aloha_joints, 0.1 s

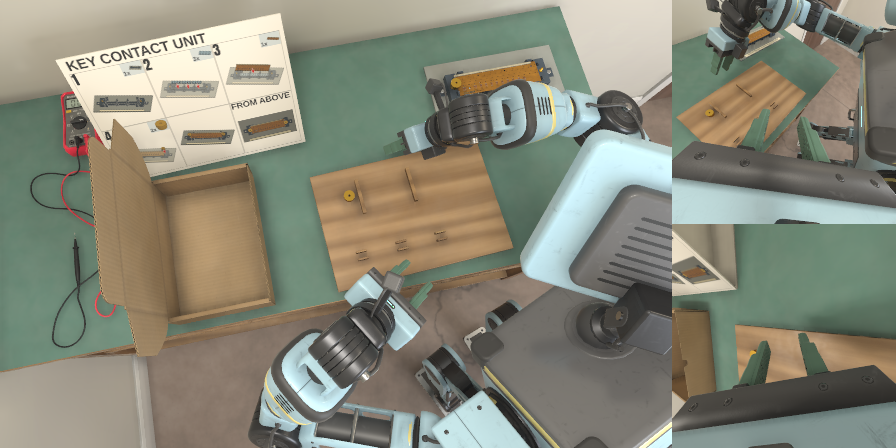R joints 121 18 -71 89 -107 80 77, 618 11 96, 37 35 -86, -7 -91 -40, 40. L joints 99 49 -10 128 -61 94 2, 367 185 267, 14 -78 -61, -98 -18 0, 40. Torso joints 284. Base. Camera 352 355 1049, 20 -14 -97, -55 -83 1
[1.735, 0.863, -0.167, 2.240, -1.067, 1.640, 0.043, 0.36, 2.108, 0.312, -1.245, 1.546, -1.876, 1.389, 1.346, 0.37, 0.284, 0.000, 0.000, 0.000]

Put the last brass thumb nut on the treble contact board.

[1.734, 0.863, -0.166, 2.240, -1.067, 1.640, 0.042, 0.36, 2.116, 0.241, -1.296, 1.571, -1.971, 1.320, 1.205, 0.37, 0.284, 0.000, 0.000, 0.000]
